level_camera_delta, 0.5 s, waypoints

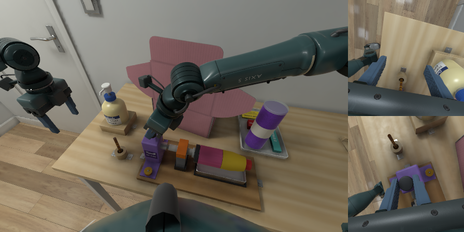R -66 342 287, -43 89 17, 37 1 93, 27. L -350 343 333, 0 100 0, 24 1 97, 74. Base. Head -3 44. Camera 522, 0 70 72, 100 0 0

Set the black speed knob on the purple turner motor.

R496519507501499501473 L500500500
